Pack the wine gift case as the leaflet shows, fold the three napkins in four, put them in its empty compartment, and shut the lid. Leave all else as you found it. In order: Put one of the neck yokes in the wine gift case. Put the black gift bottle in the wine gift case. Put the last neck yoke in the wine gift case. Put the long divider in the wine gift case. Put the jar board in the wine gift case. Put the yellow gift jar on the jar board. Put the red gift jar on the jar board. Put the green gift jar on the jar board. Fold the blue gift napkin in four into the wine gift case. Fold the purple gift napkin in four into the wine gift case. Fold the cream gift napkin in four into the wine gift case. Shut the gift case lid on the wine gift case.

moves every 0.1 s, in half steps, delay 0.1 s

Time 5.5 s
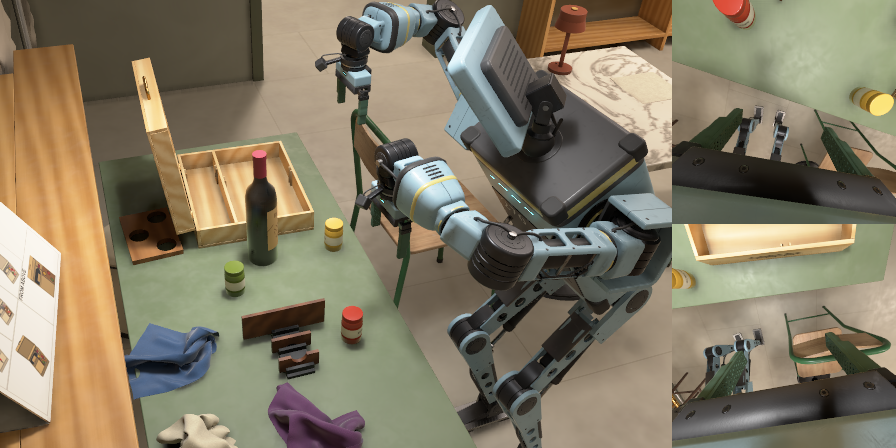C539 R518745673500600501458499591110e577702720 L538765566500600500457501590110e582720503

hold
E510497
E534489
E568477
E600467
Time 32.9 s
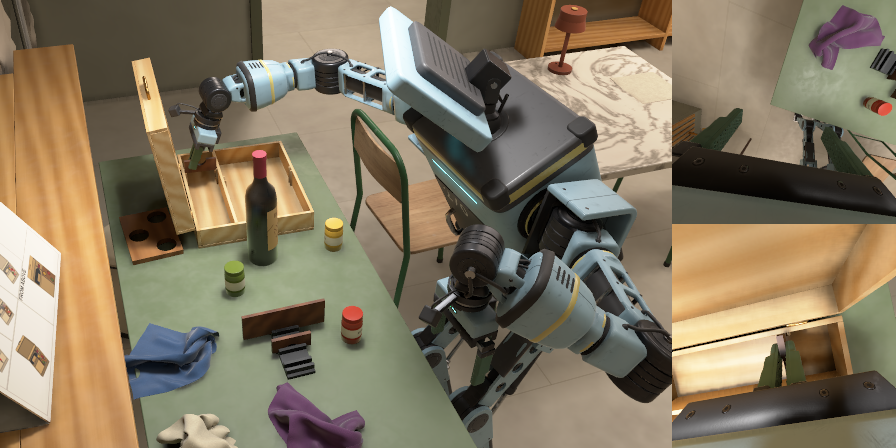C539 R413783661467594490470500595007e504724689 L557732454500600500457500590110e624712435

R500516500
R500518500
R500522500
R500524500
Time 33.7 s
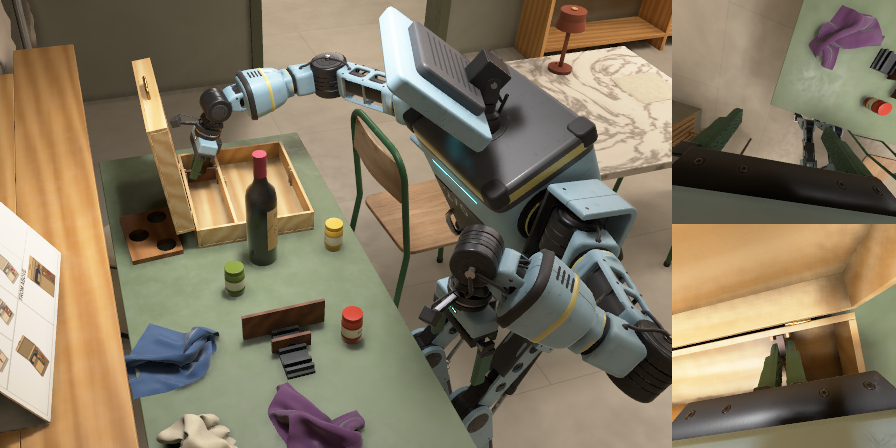C539 R413792661467594490470500595007e504727689 L557732454500600500457500590110e624712435

R500512500
R500510500e496496498
hold
hold
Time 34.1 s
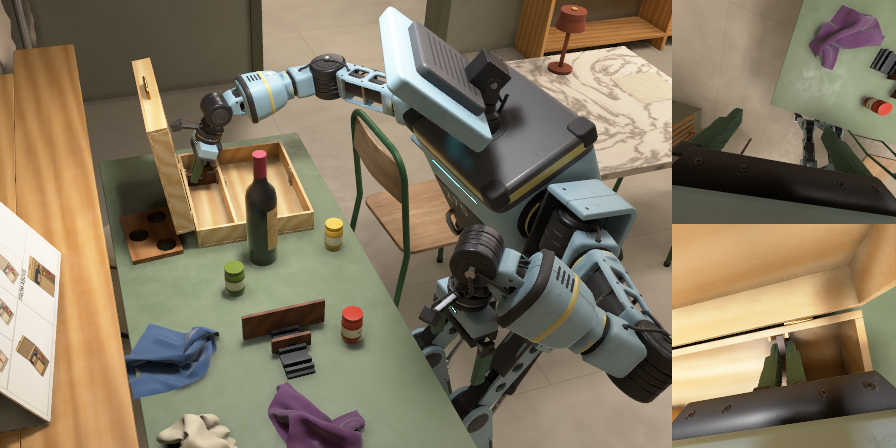C539 R413794661467594490470500595007e503727688 L557733454500600500457500590110e623712435

R500502500498500500500
hold
hold
R500500500500500500517
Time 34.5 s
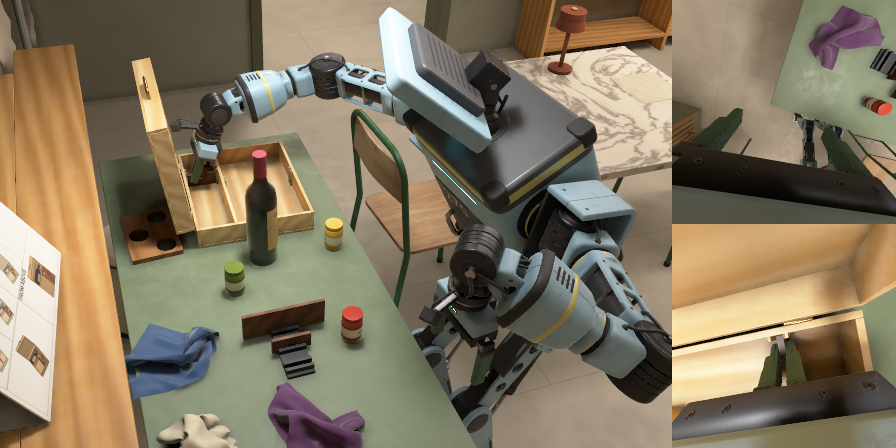C539 R413794661467594489469500595007e503727688 L557732454500600500457500590110e623712435

R500498500
hold
hold
hold
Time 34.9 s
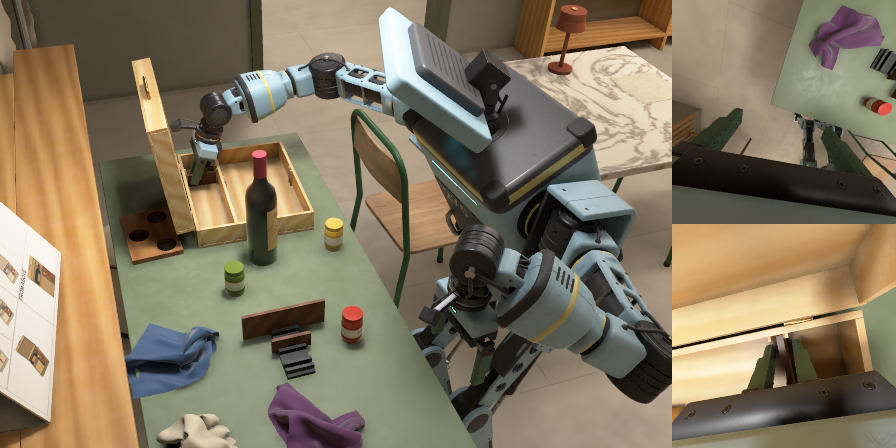C539 R413793661467594489469500595024e503727688 L557732454500600500457500590110e623712435

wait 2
R500480500
R502458502500500500504
R506440502
R512428500500500500507
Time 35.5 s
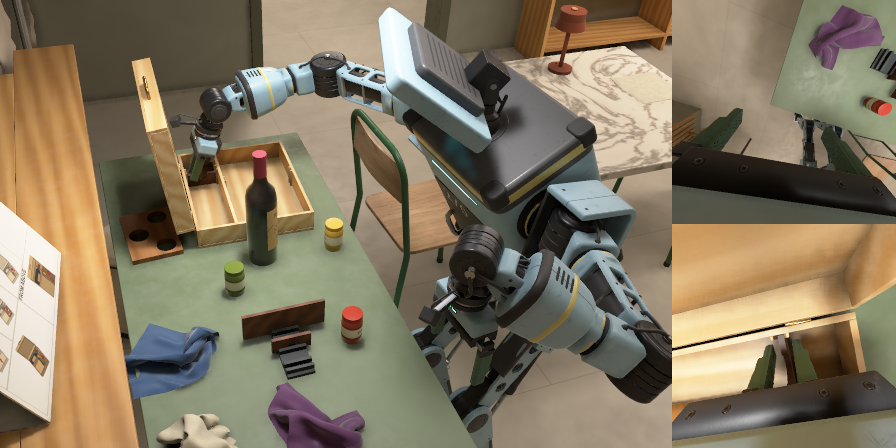C539 R413787661467594489470500595028e504725690 L557732454500600500457500590110e623712435

R524428496500502500500
R538432492500506502503
R552444486500508504500
R566454481500510504504
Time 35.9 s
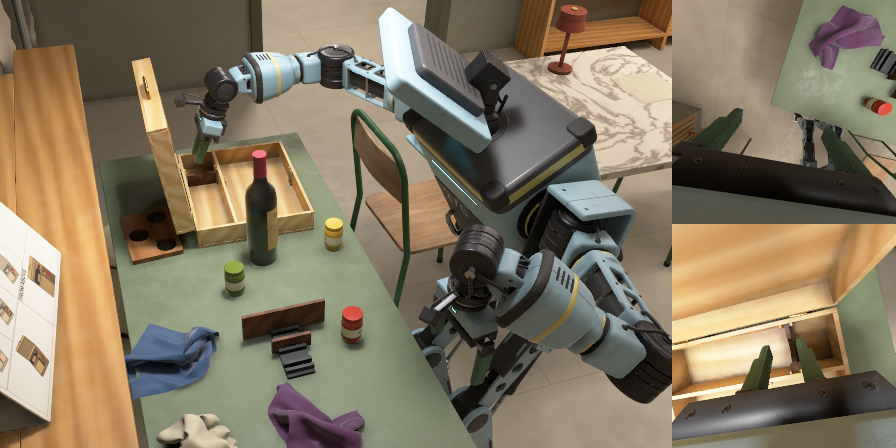C539 R419772660465593490472500596034e511721696 L557732454500600500457500590110e623712435

R574460479498512504500
R576462477498512502503
R576462477498512502500
R576460477498512504503
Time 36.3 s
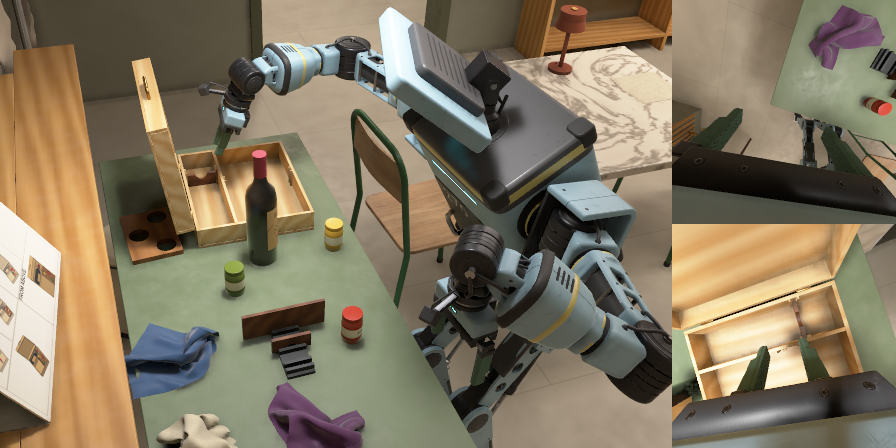C539 R435763655461592493481500598041e521719703 L557732454500600500457500590110e623712435

R576462475500512504500
R572462469500512504503
R566462461498512506500
R560460455498512508504
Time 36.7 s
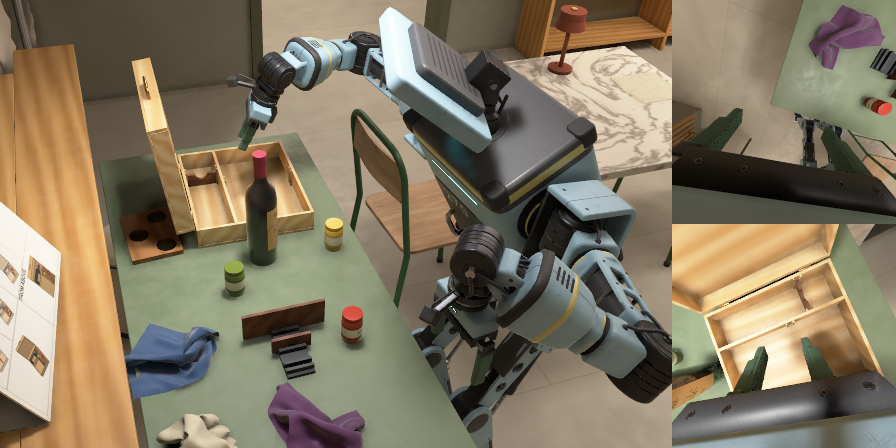C539 R452754649456590497491499600047e527718707 L557732454500600500457500590110e623712435

R554460446500512510500
R551460440500512510503
R549458438500512510500
R549458438500512512503e446488464
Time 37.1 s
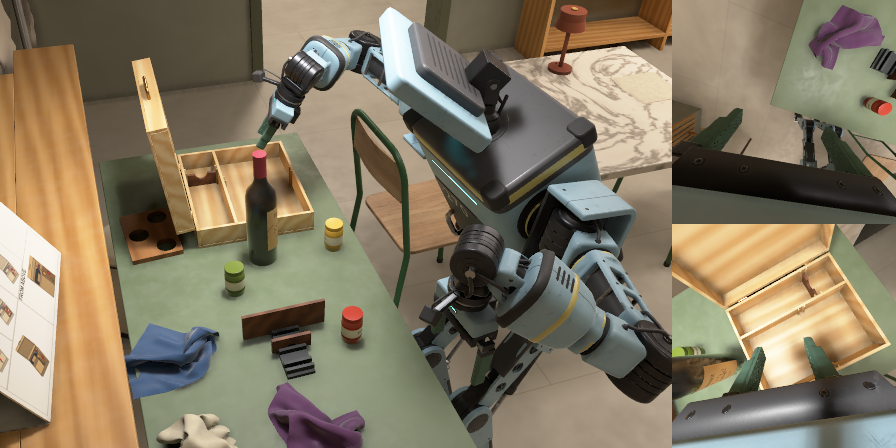C539 R463745637449586501500500600054e521717703 L557732454500600500457500590110e623712435

R549460438500512512500e440480457 Le502496502
R545460440500512510503
R539462436502512510500
R529464432502512512500
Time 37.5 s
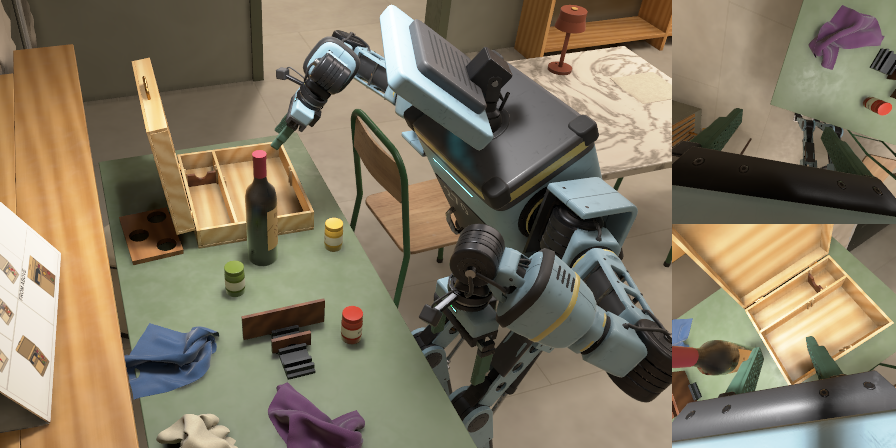C539 R474735623441581506510500600060e506713691 L557732454500600500457500590110e624712435

R517466424502510512500e435444411 Le500498500
R505472420502508510503e453420414
R495470418502508512500e463418408
R491474422502508510500e473430412
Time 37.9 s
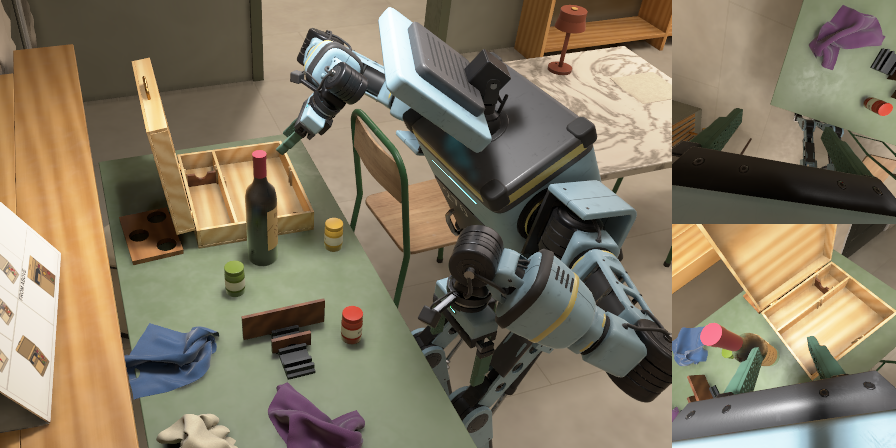C539 R476728606434575512517500598063e494699671 L557732454500600500457500590110e624711435

R485484430502506508500e485440422
R483490440500504506500e497444440
R480498456e502460460
R482502472e502480474
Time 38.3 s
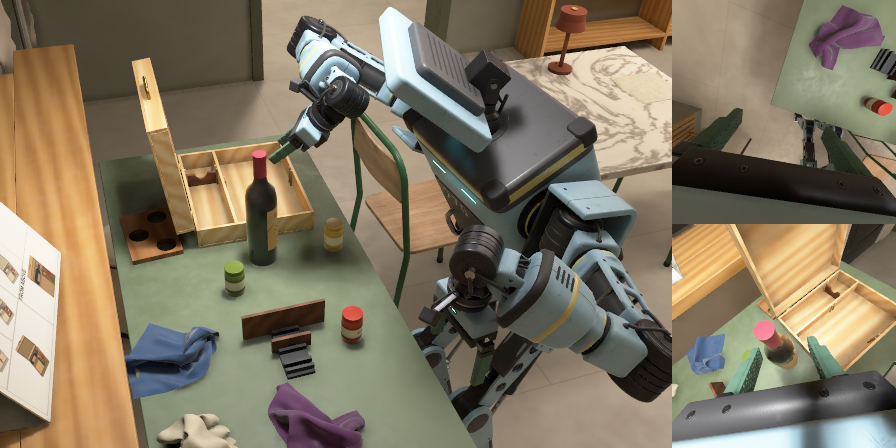C539 R473725592431570516522500598063e492687657 L557732454500600500457500590110e624711435

R488504486
hold
hold
hold
